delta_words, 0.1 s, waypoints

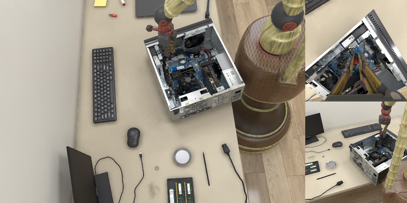R -77 1330 875, 1 100 0, 31 -1 95, 14. Camera 1541, -11 90 41, 99 12 0

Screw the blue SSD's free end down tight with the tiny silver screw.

R right 1 down 3 cw 1 close 14
